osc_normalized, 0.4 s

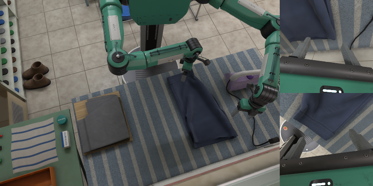R 422 143 982, 10 0 -100, 93 -37 9, 110. L 702 398 985, 20 -14 -97, 19 98 -10, 77. Base. Camera 973 -144 2037, -38 2 -93, 6 100 -1

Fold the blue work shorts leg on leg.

[0.156, -0.064, 0.012, 0.025, 0.043, -0.444, -1.00, -0.083, -0.031, 0.007, 0.038, 0.011, -0.202, -0.40, 0.000, 0.000, 0.000]
